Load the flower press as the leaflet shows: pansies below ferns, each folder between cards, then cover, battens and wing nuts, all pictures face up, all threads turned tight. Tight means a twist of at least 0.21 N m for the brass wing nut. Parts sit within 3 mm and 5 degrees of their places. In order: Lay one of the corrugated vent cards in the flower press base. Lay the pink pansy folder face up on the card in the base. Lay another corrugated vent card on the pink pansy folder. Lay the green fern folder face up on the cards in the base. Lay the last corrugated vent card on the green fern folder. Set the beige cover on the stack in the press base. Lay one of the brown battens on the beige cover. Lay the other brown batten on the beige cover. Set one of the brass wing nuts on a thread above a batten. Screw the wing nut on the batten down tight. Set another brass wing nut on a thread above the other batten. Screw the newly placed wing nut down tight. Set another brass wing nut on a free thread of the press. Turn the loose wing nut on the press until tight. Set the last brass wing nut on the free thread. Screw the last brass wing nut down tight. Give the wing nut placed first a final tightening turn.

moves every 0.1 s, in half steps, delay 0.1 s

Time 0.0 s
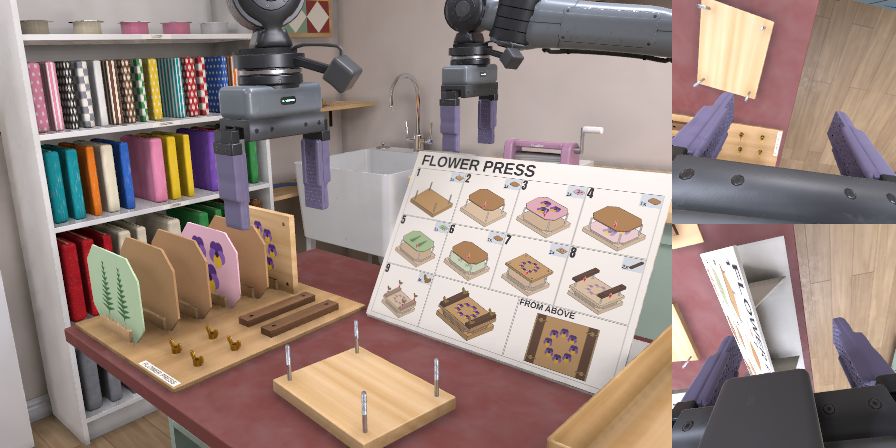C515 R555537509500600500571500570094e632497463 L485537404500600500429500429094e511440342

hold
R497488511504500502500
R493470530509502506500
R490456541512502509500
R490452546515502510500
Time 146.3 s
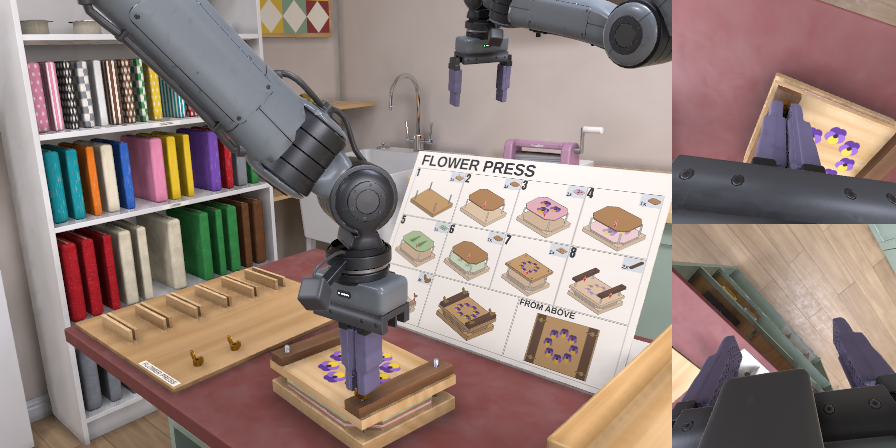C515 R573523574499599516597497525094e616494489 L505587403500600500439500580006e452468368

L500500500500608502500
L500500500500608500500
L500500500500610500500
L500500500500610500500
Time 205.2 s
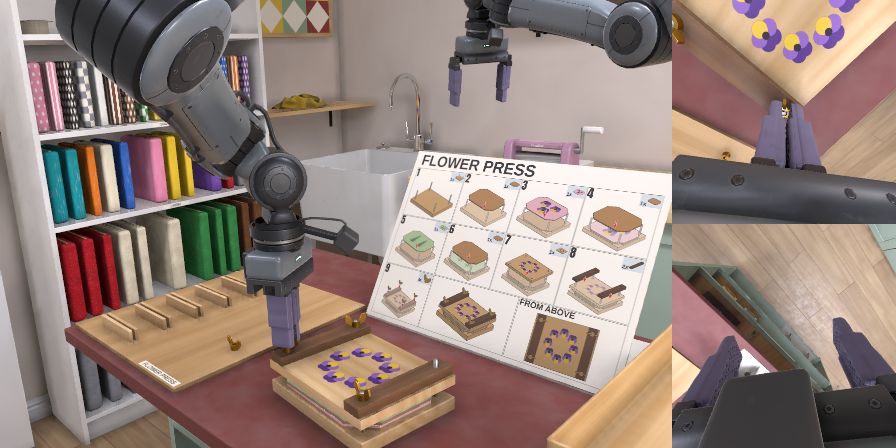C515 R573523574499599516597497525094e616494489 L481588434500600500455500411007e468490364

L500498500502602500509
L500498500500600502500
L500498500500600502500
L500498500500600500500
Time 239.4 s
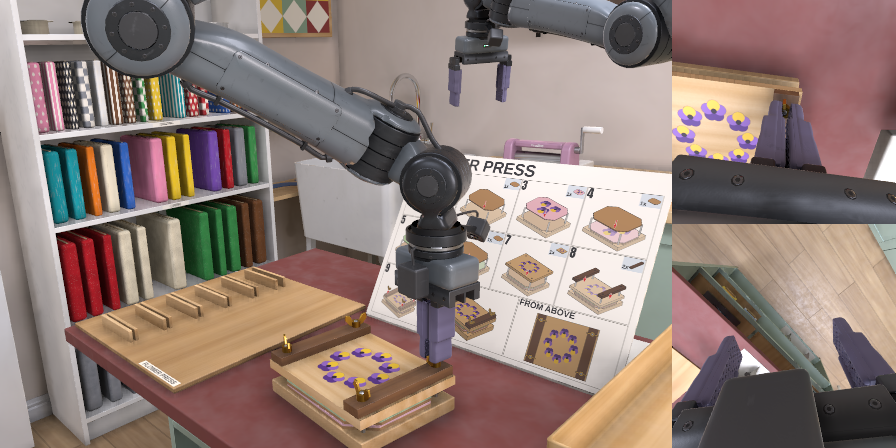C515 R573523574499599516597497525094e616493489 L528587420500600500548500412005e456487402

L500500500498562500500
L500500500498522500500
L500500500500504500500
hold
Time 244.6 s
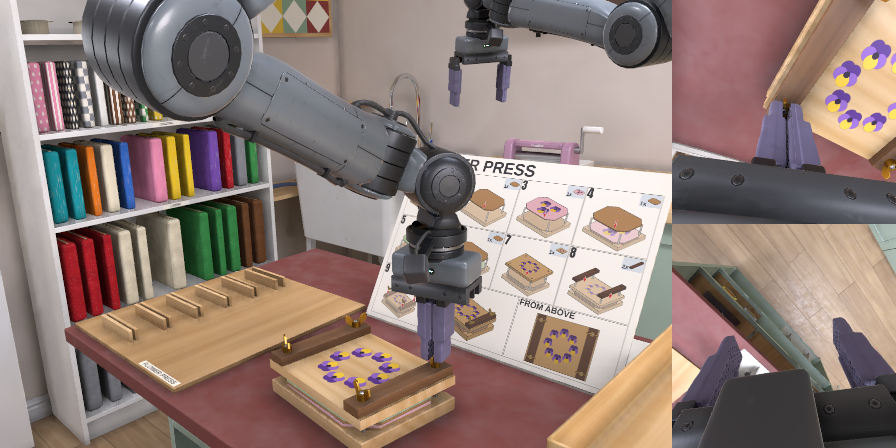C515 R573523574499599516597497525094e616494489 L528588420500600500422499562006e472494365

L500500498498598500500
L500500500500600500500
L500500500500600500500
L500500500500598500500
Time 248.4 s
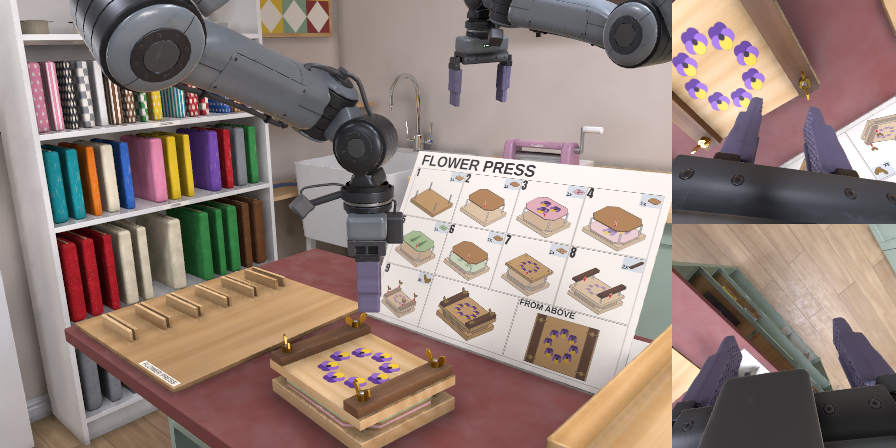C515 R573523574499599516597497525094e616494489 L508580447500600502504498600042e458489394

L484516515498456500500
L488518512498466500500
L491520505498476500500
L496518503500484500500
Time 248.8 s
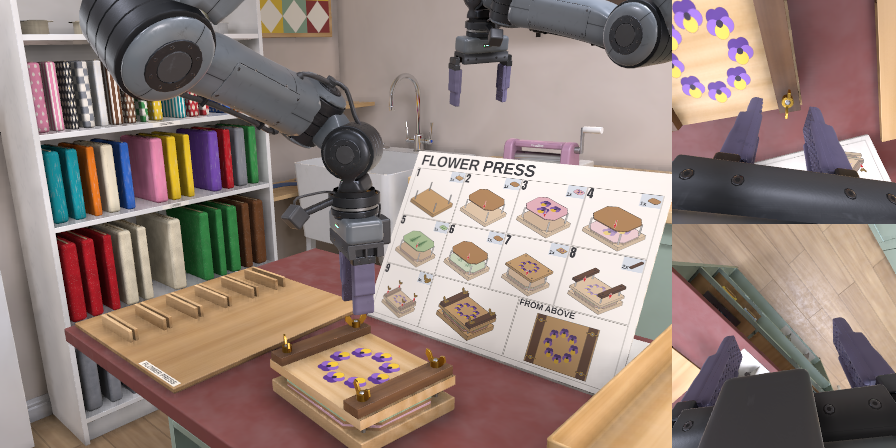C515 R573523574499599516597497525094e616494489 L505583451500600500470499595042e459491395

L500512500500492500500
hold
hold
L500498500500500500500
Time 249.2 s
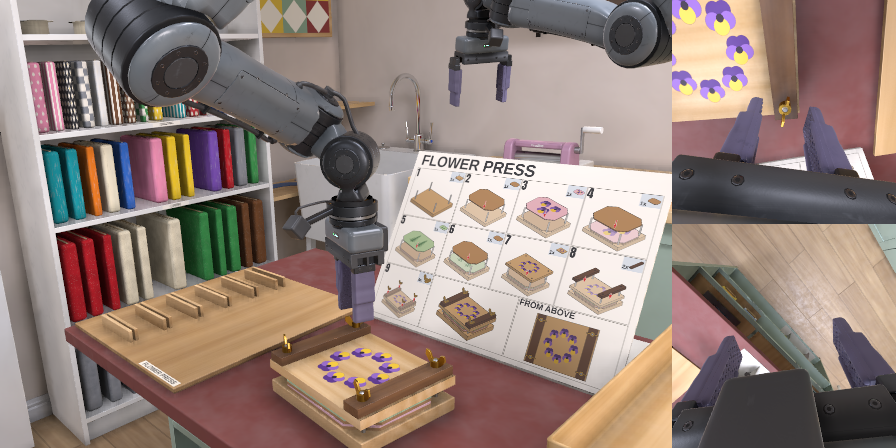C515 R573523574499599516597497525094e616494489 L504586451500600500463500593042e460493395

hold
hold
L498508502500502500500
L498516502500502500466
hold
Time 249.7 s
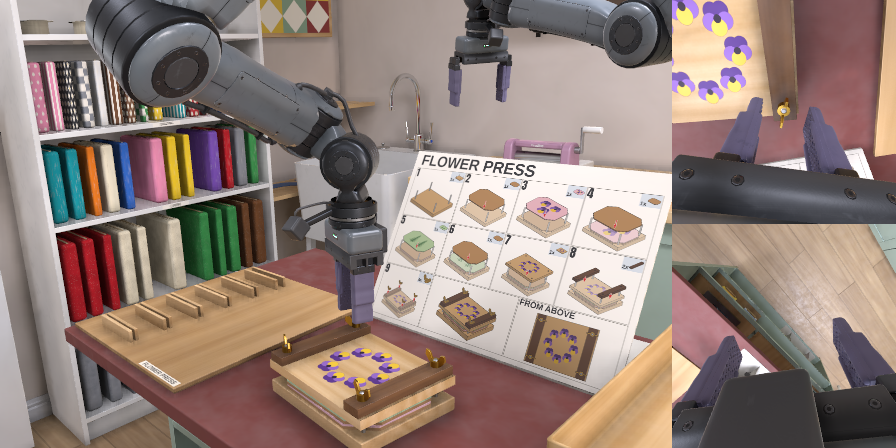C515 R573523574499599516597497525094e616494489 L504587451500600500463500593042e461493395

L500504500
hold
hold
hold
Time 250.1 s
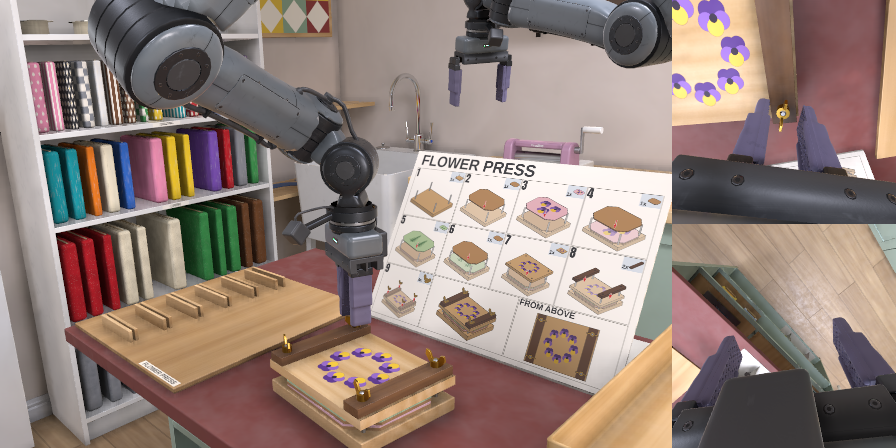C515 R573523574499599516597497525094e616494489 L504588451500600500463500593022e461493395

hold
hold
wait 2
L500500500500546500500
L500500500500590500500
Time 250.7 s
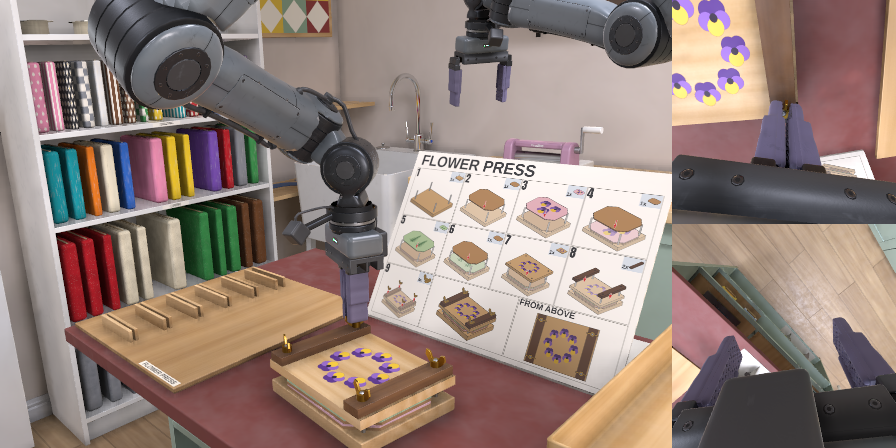C515 R573523574499599516597497525094e616494489 L504588451500600500468500595007e461493395

L500500500500604500500
L500498500500604500497
L500498500500604500500
L500500500500598500500
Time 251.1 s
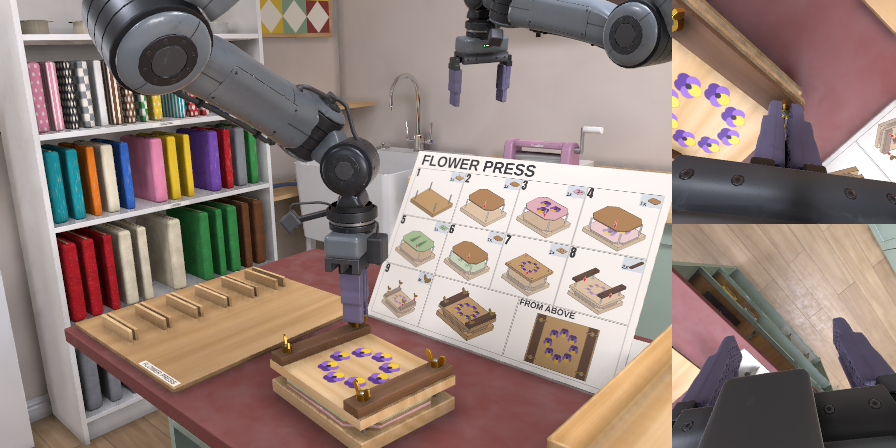C515 R573523574499599516597497525094e616494489 L504588451500600500544500590007e458490398

L500500500500562500505
hold
hold
hold
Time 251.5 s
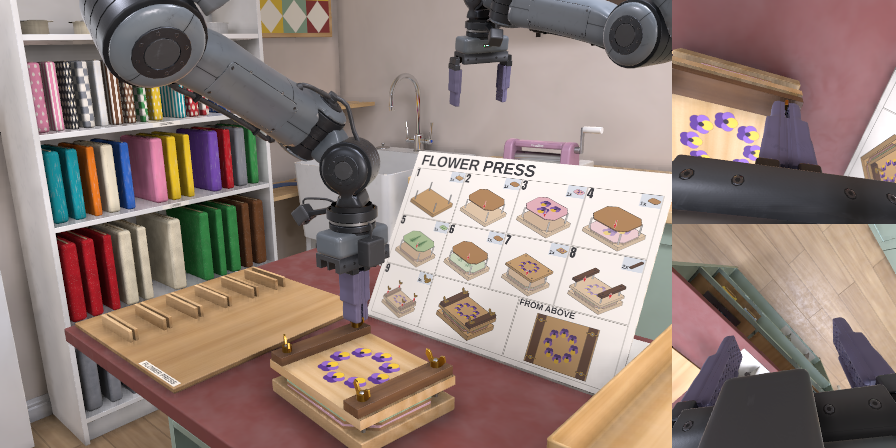C515 R573523574499599516597497525094e616494489 L504588451500600500574500568002e457488400

hold
hold
hold
L500500500500538500500
L500500500500574500500
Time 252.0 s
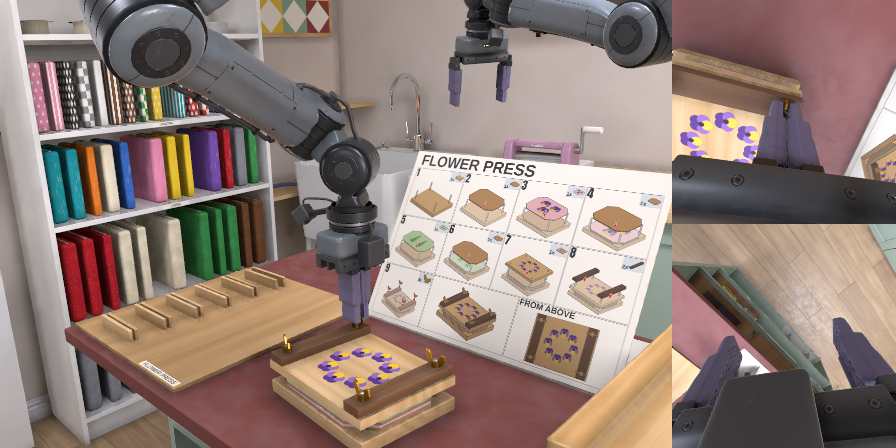C515 R573523574499599516597497525094e616494489 L504588451500600500576500565005e457488400

L498500500500586500500
L498500500500582500500
L498498500500550500500
L500498500500518500500
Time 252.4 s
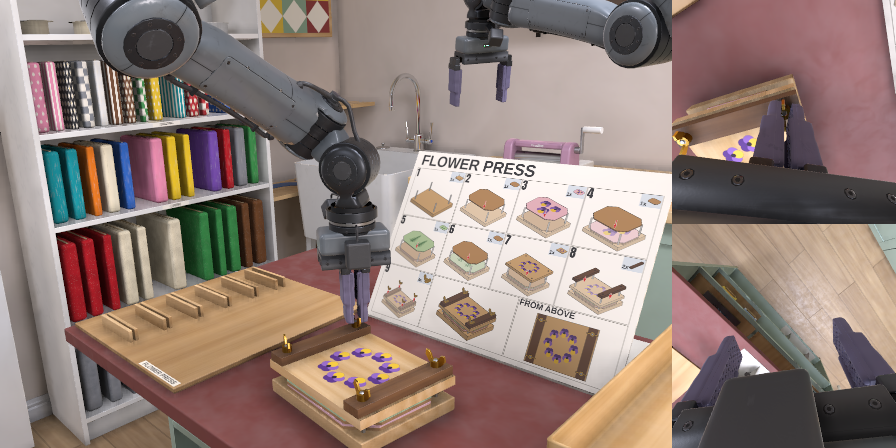C515 R573523574499599516597497525094e616494489 L504588451500600500599500511008e455486403

hold
hold
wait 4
L498496500500504500522
hold
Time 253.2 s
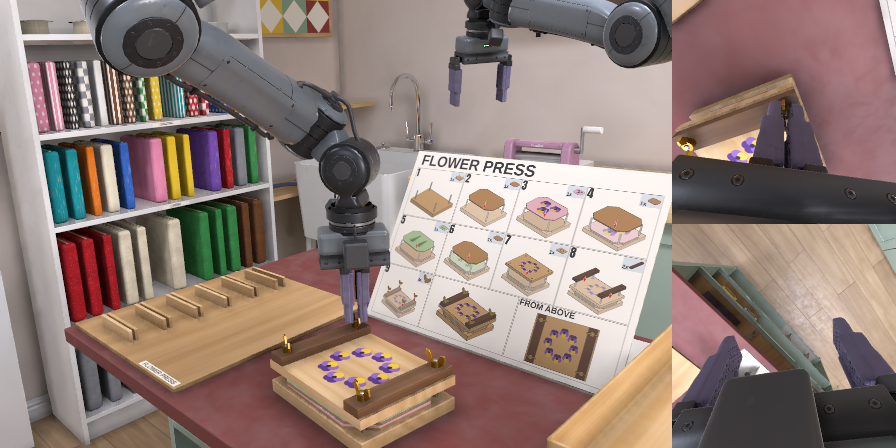C515 R573523574499599516597497525094e616494489 L504588451500600500600500509008e455486403

hold
hold
hold
L502502500
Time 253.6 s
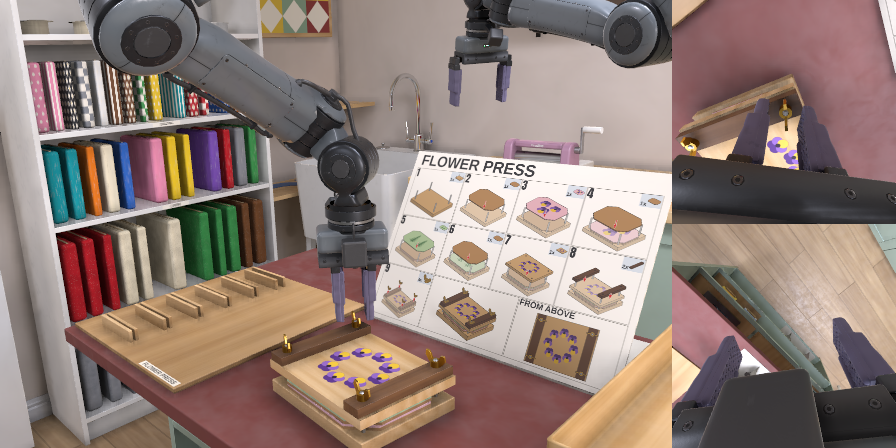C515 R573523574499599516597497525094e616494489 L504587451500600500600500507030e455486403

L502490500500500500540
L500470500500500500540
L498448500500500500535
L502430498
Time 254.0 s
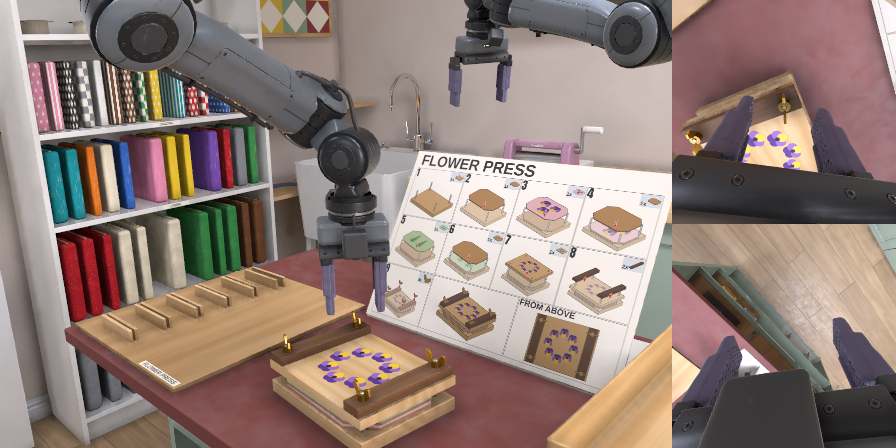C515 R573523574499599516597497525094e616494489 L504581451500600500600500507073e453483403

L507420495
L514420486e482468517
L517426481e480460529
L517438481e485462533
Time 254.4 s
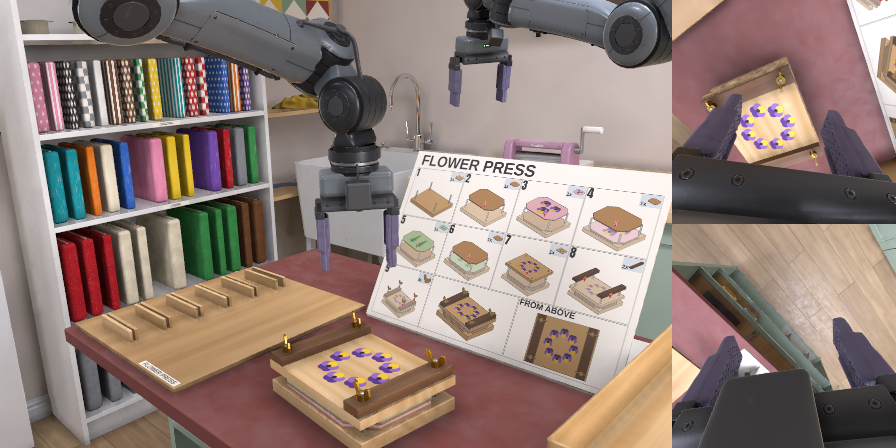C515 R573523574499599516597497525094e616494489 L506566449500600501600500507079e450478405

L514452486e488468528
L510464488e491474524
L507478493e494484517
L503490495
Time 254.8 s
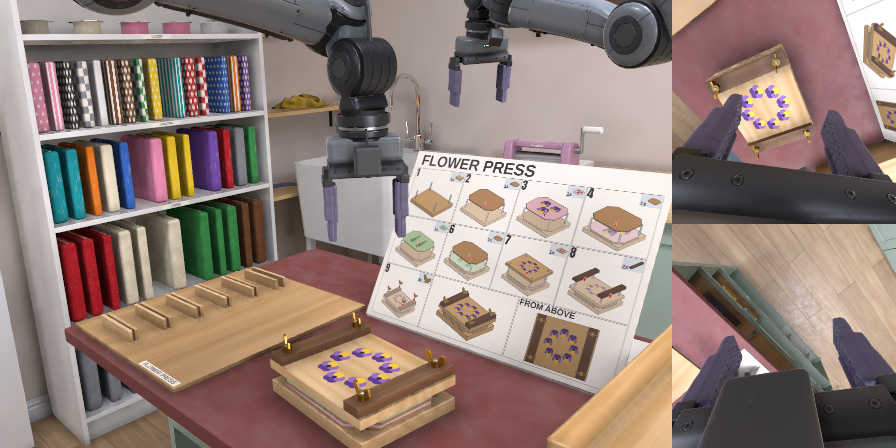C515 R573524574499599516597497525094e616494489 L509556446500600501600500507079e447471410

hold
hold
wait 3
L502502500
hold
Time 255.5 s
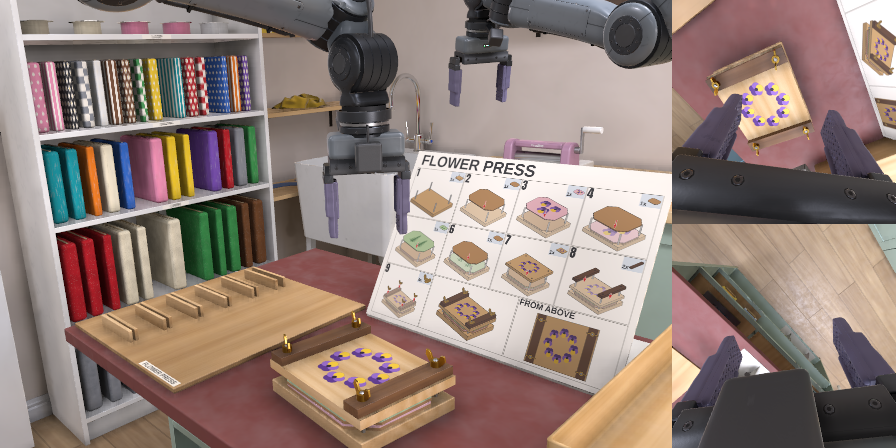C515 R573523574499599516597497525094e616494489 L509555446500600500600500507079e447470411

hold
hold
hold
hold
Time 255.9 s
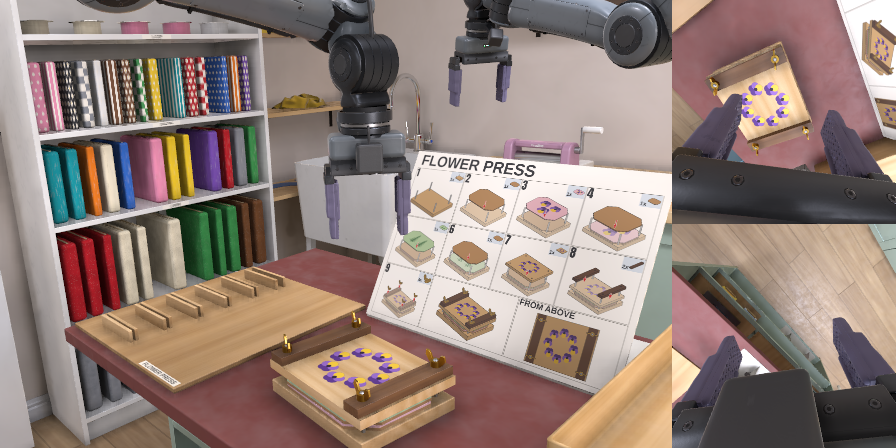C515 R573523574499599516597497525094e616494489 L509555446500600500600500507079e447470411

hold
hold
hold
hold
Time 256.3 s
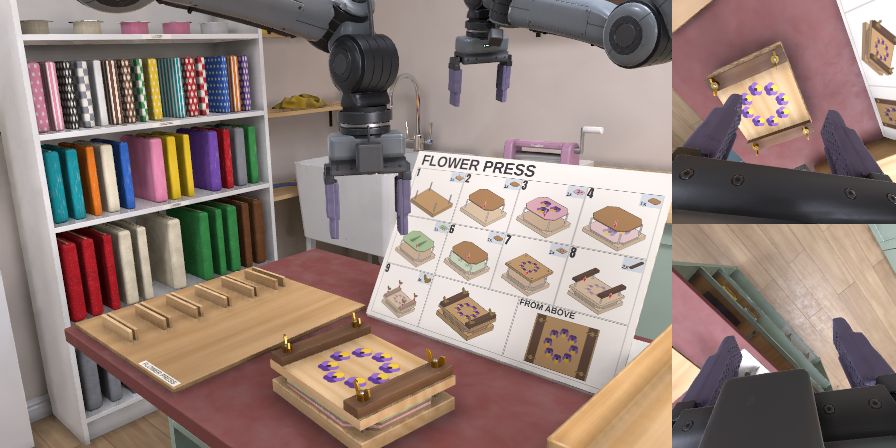C515 R573523574499599516597497525094e616494489 L509555446500600500600500507079e447470411

done
